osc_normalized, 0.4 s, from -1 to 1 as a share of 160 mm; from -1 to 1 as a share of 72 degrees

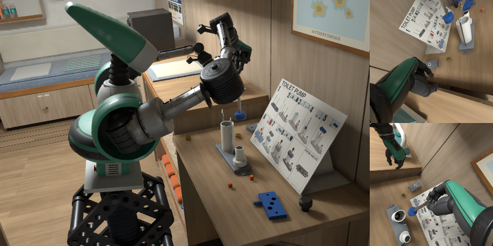R 492 108 1153, 0 0 -100, 79 61 0, 0, tips 14 40 124, 23 59 126, 6 50 124, -10 43 56, -22 42 51. L 493 379 974, -1 -1 -100, -64 77 0, 11, tips 15 -28 124, 15 -66 126, 6 -44 74, -10 -40 66, -22 -39 60. Base. Camera 65 -1104 1550, 15 89 -42, 97 -21 -10

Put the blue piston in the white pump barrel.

[-0.097, -0.009, -0.010, 0.016, -0.010, 0.000, 1.00, 0.007, 0.001, -0.001, 0.000, 0.000, 0.000, 0.001, 0.016, 0.007, 0.000, 0.000, 0.000, 0.000, 0.000, 0.000, 0.000, 0.000, 0.000, 0.000, 0.000, 0.000, 0.75, 0.000, 0.000, 0.000, 0.000, 0.000, 0.000, 0.000, 0.000, 0.000, 0.000, 0.000, 0.000, 0.000, 0.000, 0.000, 0.000, 0.000, 0.000]
